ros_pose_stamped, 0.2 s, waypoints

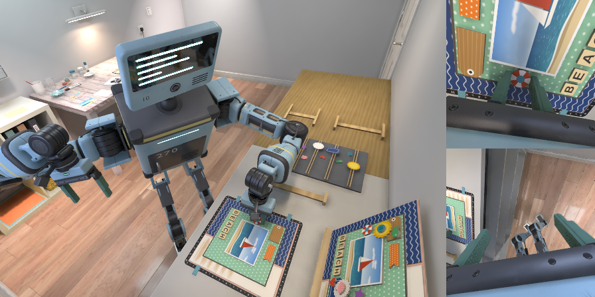R 302 -338 246, 22 13 -97, -48 -85 -22, 110. L 506 150 21, 0 -1 -100, -81 -58 0, 32. Base. Camera 958 -168 819, -71 32 -63, 46 89 -7
right_pose: {position: {x: 0.3018, y: -0.3383, z: 0.2458}, orientation: {x: -0.957, y: 0.260, z: -0.088, w: 0.090}}
right_gripper: {position: 0.1100}
left_pose: {position: {x: 0.5055, y: 0.1501, z: 0.0212}, orientation: {x: 0.889, y: -0.457, z: 0.003, w: 0.002}}
left_gripper: {position: 0.0321}
base: {forward: 0.0000, left: 0.0000, turn_left: 0.000}

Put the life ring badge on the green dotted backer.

right_pose: {position: {x: 0.3021, y: -0.3384, z: 0.2458}, orientation: {x: -0.957, y: 0.260, z: -0.088, w: 0.090}}
left_pose: {position: {x: 0.5055, y: 0.1502, z: 0.0213}, orientation: {x: 0.889, y: -0.457, z: 0.002, w: 0.002}}
left_gripper: {position: 0.0471}
base: {forward: -0.0001, left: -0.0001, turn_left: 0.000}
